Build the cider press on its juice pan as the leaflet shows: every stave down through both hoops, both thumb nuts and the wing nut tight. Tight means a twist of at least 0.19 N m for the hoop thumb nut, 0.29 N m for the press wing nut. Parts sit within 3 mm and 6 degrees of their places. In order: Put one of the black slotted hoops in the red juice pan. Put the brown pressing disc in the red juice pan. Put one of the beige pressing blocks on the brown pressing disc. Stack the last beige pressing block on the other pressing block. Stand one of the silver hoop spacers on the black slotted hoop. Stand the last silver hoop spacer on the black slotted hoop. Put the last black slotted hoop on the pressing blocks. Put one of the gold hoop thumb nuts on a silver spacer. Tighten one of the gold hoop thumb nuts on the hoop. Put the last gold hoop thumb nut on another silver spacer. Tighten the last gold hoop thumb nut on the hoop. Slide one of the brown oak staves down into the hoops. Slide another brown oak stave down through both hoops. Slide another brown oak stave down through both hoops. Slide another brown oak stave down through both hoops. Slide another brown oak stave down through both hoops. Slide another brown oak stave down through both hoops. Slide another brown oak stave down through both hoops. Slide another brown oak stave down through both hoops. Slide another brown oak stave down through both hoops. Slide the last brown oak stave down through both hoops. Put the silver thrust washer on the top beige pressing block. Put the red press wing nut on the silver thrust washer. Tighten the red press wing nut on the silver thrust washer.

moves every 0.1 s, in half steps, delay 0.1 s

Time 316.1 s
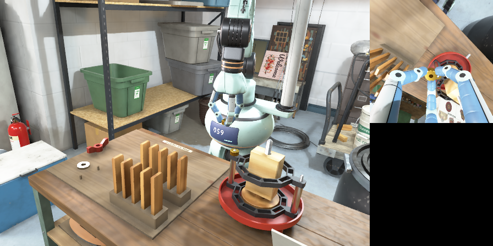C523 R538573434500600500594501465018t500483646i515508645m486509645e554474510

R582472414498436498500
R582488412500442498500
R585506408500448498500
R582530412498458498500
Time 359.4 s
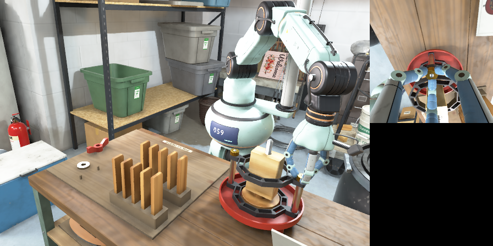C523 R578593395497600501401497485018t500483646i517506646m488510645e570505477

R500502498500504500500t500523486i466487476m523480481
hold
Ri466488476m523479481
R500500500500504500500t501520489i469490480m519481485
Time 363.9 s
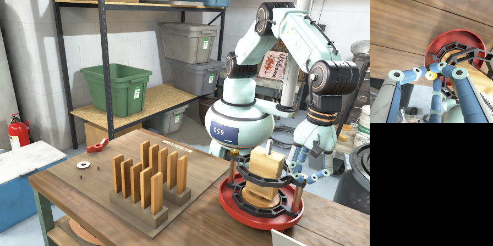C523 R578592395497600502439497579026t500479645i519497643m489520644e570505476

Rt500497501i506516503m492494502
Ri500510502m494494502
R500496500i499503501
R498478500
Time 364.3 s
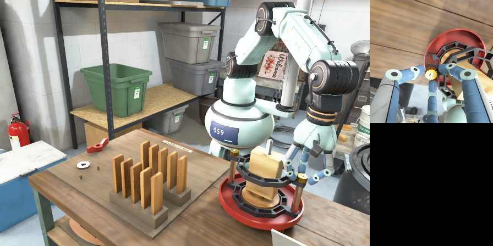C523 R578592395497600502439497579033t500476646i522512646m480513646e570505476

R494458502i499500500m499499500
R482438505500498500500i499500500
R465424510500496498500
R437426517500492496500
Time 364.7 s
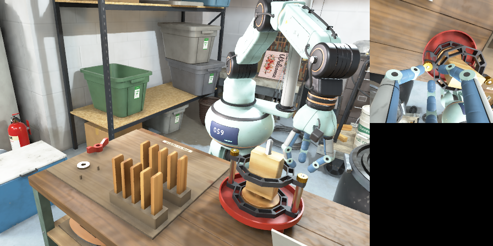C523 R574579396497600501438497578032t500476646i521512646m479512647e568500480

R411438524500490496500
R392458529500488496500
R386478533500488496500
R382492534500488496500
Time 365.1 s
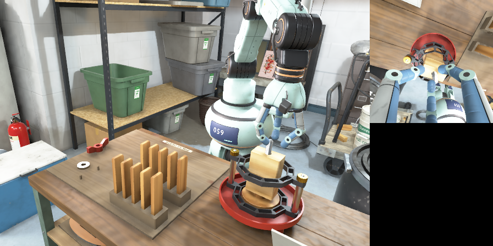C523 R555570401500600501432499573032t500476646i521512646m479512646e560494485

R384504536500486496500
R388518537498486496500
R390530539496488496500
R390538539496488498500
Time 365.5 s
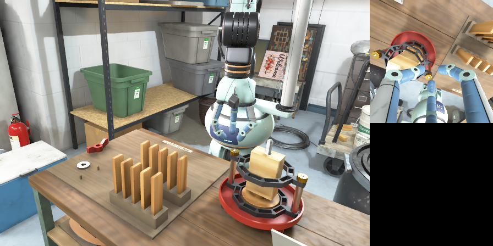C523 R527573409504600499424504565032t500476646i521512646m479512646e545490491

R394544539496488498500
R404546533496490498500
R417546526496492500500
R441540515
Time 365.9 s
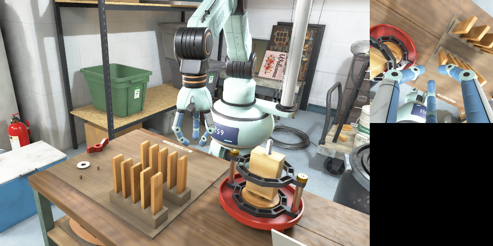C523 R507581416506600497420506559032t500476646i521512646m479512647e537491493

R466534506
R486518499
R496506500
hold
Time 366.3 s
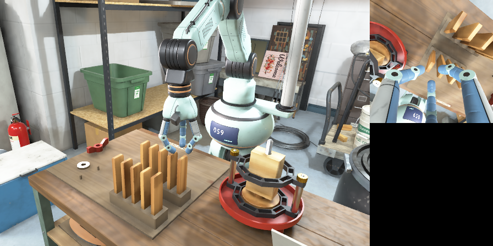C523 R501587417506600497419506558032t500476646i521512646m479512647e532494492

hold
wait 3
R502502500
hold
R500500500
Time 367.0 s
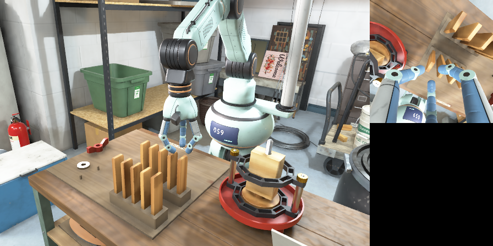C523 R501587417505600497419506559032t500476646i521512646m479512646e532494492

hold
hold
R500520500498498498500t500497500i502502500m497502500
R502540498496498498500
R502546498496498498500i502501500m498501500
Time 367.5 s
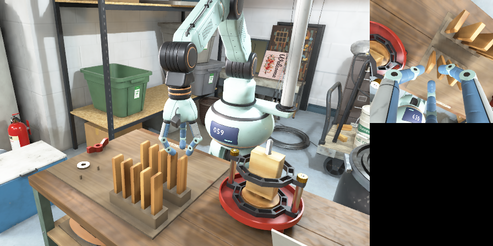C523 R501590417506600496419507558034t500475646i522513646m478513646e532495492

R500538500
R500522502
R500506500
hold
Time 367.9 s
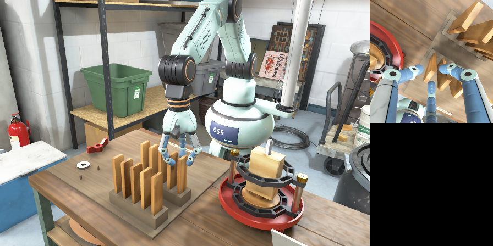C523 R501597417507600495418509557037t500473646i523513646m477513647e531497490

hold
Rt500504500i496498500m504498500
hold
Rt500504500i496498500m504497500
Rt500504500i496498500m504497500
Rt500504500i496498500m504497500
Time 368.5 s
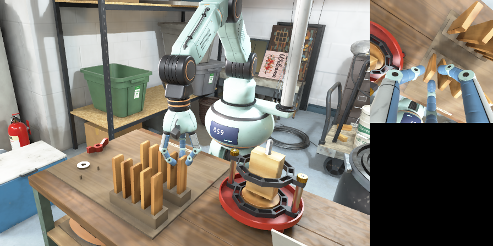C523 R501597417507600495418509557028t500478646i519511646m481511647e531497490

Rt500504500i496498500m504498500
Rt500504500i496497500m505498500
Rt500504500i496497500m505498500
Rt500499500i496497500m505497500
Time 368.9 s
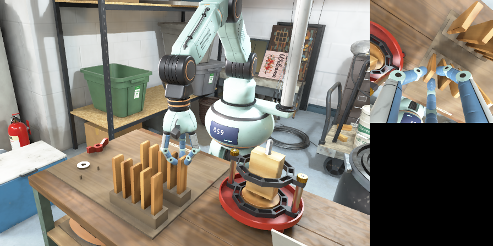C523 R501597416507600495418509557019t500482646i515509647m486509647e531497490

Ri495497500m500499500
Ri495497500
Ri495497500
Ri495496499
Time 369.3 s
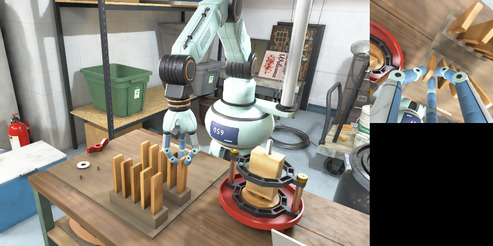C523 R501597416507600495418509557016t500480647i511507647m487508647e531497490

Ri494496499
Ri497498498m502499499
Rt500507497i492494494m509495495
Rt500513494i486490489m516491491
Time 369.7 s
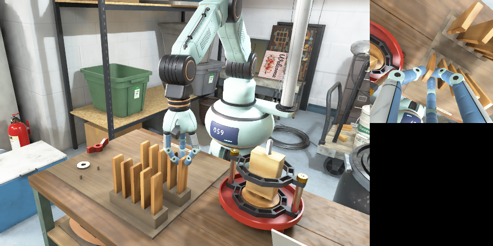C523 R501597416507600495418509557014t500480647i507505647m487507647e531497490

Rt500516492i483488487m517490489
Rt500515493
hold
hold
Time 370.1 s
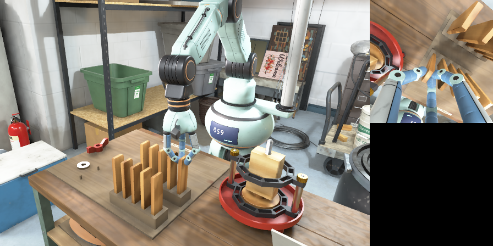C523 R501597417507600495418509557006t500482646i504505645m493505644e531497490

R500478500
R502454498
R506426498
R514408497
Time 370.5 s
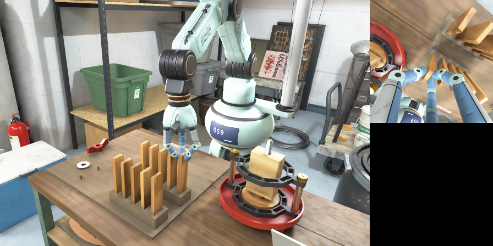C523 R501590416507600495418509557006t500482646i504505645m493505644e532494493

R539406490498496502500
R565416483496494506500
R583426480494492506500
R591428478494492506500
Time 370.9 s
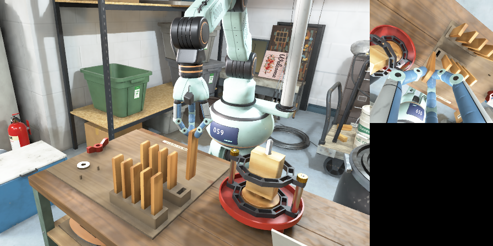C523 R509573414505600493417508555006t500482646i504505645m493505644e538488496

R593430477494492506500
R595434477494492506500
R597438475496490508500
R601442475500490508500
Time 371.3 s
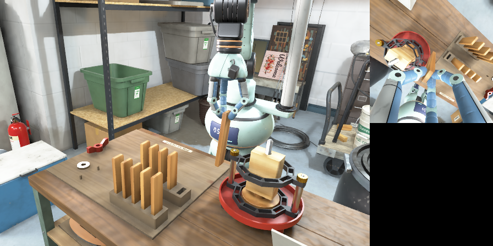C523 R532555409500599487413506549006t500482646i504505645m493505644e551480501

R601446475502492508500
R603450473502492508500
R607460473504490508500
R607474475508490506500
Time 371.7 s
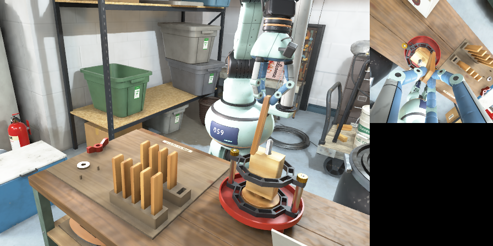C523 R552545405494599488410500543006t500482646i504505645m493505644e559481499

R599504479512492507500
R583534484514494505500
R561556491516496503500
R540566496514498503500
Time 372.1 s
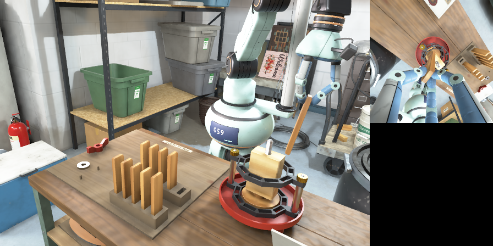C523 R574545401490599495408492537006t500482646i504505645m493505644e569489490

R524560499512500501500
R512544501
R504522502504500498500
hold
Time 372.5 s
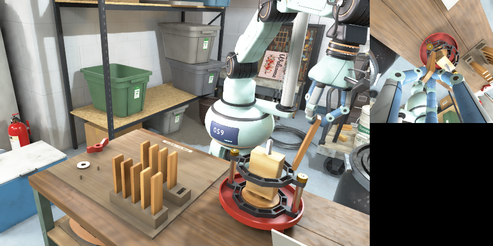C523 R580557401488599504407488536006t500482646i504505645m493505644e573495484

R500500500500500500500
hold
hold
R500512504502496502500
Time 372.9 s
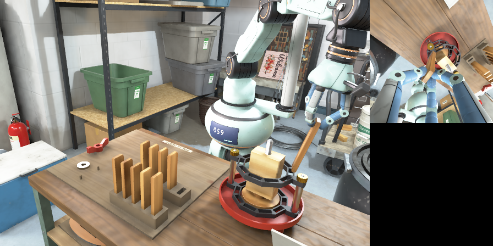C523 R580558401489599505407488536006t500482646i504505645m493505644e573496484

R498524506502492502500
R494526508
R486520507
R478514509502500500500
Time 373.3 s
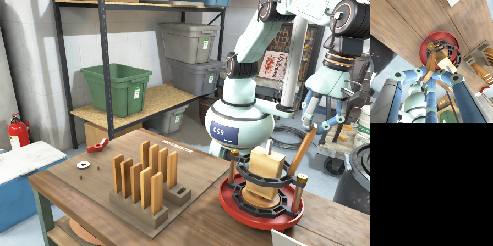C523 R579563402488599505406487532006t500482646i504505645m493505644e573495484

R473516511i485489489
R478530509
R486546507t500513494
R490560506i485488488
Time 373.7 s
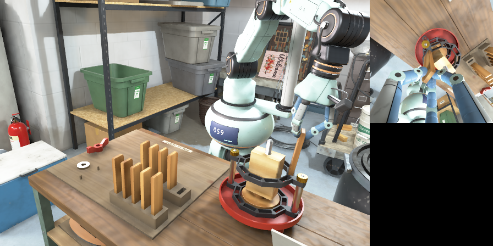C523 R574568404488599506406487532006t500483645i504505645m493505644e570493485

R492564504
R496556502
R498546502
R498524502
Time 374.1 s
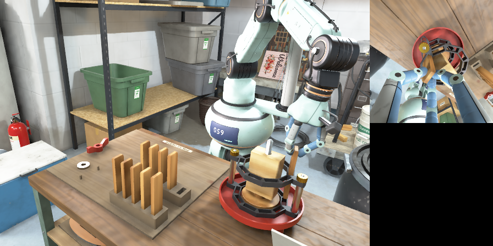C523 R573582404488599506406487532006t500483645i504505645m493505644e570496483

R498508502
hold
Ri484488487
hold
R498510500
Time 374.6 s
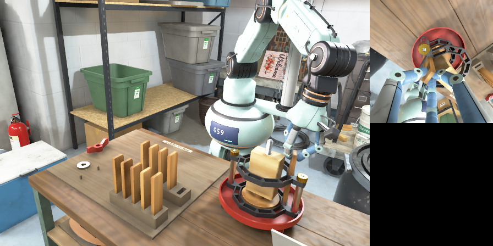C523 R573583405488599506406487532006t500483645i504505645m493505644e570496483

R500520500
R500524500
R500520500
R500512500
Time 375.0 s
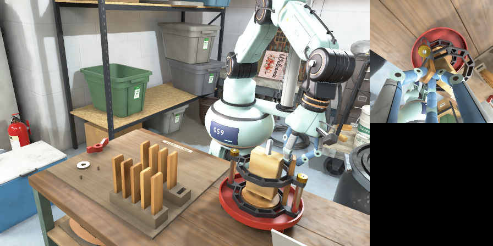C523 R573587405488599506406487532006t500483645i504505645m493506644e570497482

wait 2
R500500500
Rt500509496i487490490m510493493
Rt500503499i496497497m504498498
Rt500499500i501501500m499501500
Rt500497500i503501500m497501500
Rt500495500i504502500m496502500
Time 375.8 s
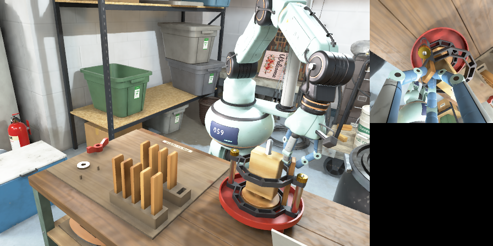C523 R573588405488599506406487532010t500481646i505507646m492507645e570497482

Rt500493500i513505500m492504501
Rt500494501i513505501m492504502
Rt500500501i510503501m493503502
Rt500503501
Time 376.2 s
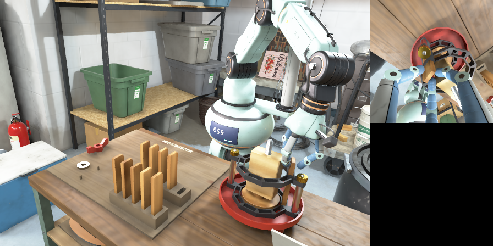C523 R573588405488599506406486532027t500474646i517511646m484510646e570497482

hold
hold
Rm499500500
hold
R500496500
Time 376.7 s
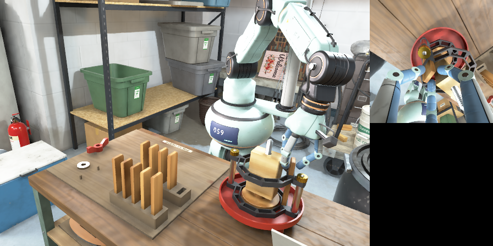C523 R573588405488599506406486532029t500477647i519511647m481511647e570497482

R500478500
R498456500
R488436499
R474422495498502500500
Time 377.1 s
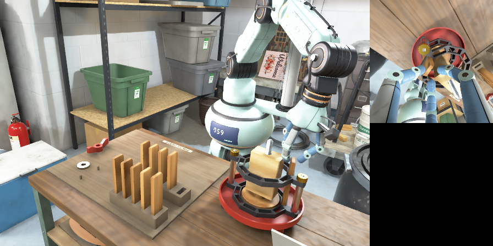C523 R572580404488599506406486532029t500477647i519511647m481511647e569495484

R446432491496504500500
R416452488494504498500
R395472487494506498500
R387486486494508498500
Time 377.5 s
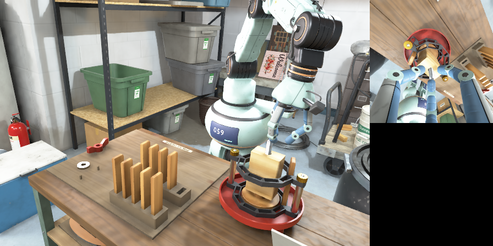C523 R559569402489599502407489535029t500477647i519511647m481511647e564492486

R383492484494508498500
R383496484494508498500
R383502486492508498500
R382508488490508498500
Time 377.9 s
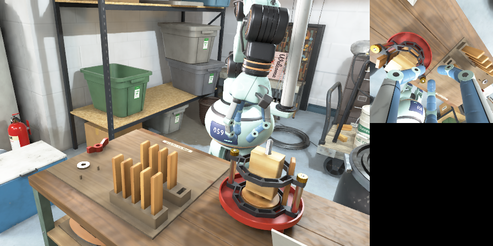C523 R530567398492600498410493542029t500477647i519511647m481511647e549496484

R384520488490510498500
R384530490490512498500
R388542493488512495500
R394550495488512495500
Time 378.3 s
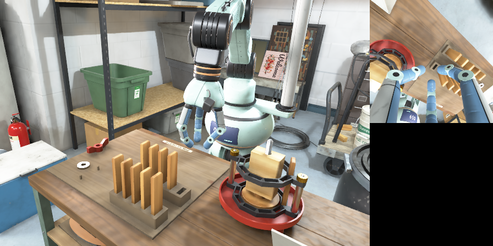C523 R505574395495599491413500550029t500477647i519511647m481511647e537503482

R406556497490512496500
R422556498490512496500
R444544499492508496500
R464530500494506498500
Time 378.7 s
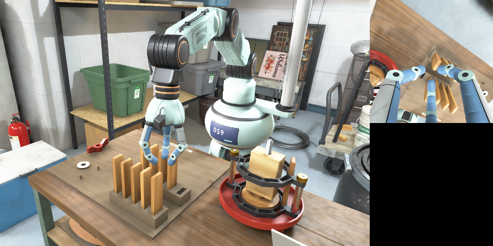C523 R488584394498599486418506556029t500477647i519511647m481511647e528511481

R484514499
hold
R500500500
hold
R500504500t500496500i504502500m496502500
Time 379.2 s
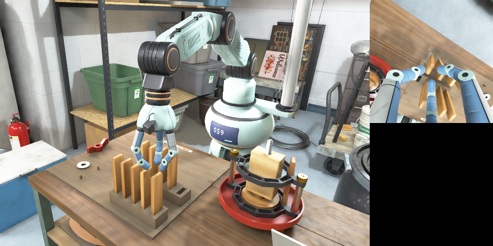C523 R485587394498599484419508558029t500477647i519511647m481511647e525513481

R500520500500500498500
R500540500
R498544500
R500538500t500499500
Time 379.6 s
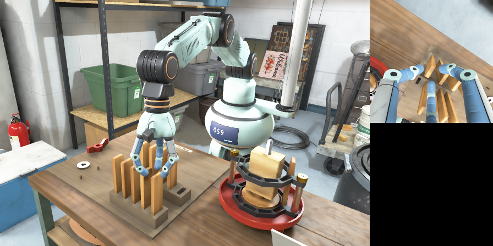C523 R485593394499599484419508558037t500474647i523513647m477513647e525515480

R500524500
R500508500
hold
hold
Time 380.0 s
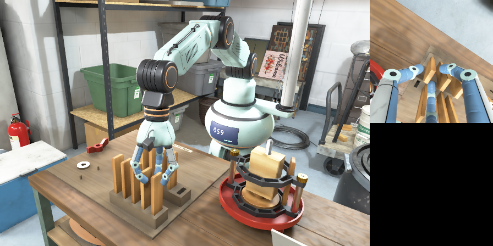C523 R485597394499599484419508558038t500473647i523513647m477513647e524517480

Rt500506500i496497500m505497500
R500500500500498500500
Rt500506500i496497500
Rt500506500i495498500m505497500
Rt500505500i495498500m505497500
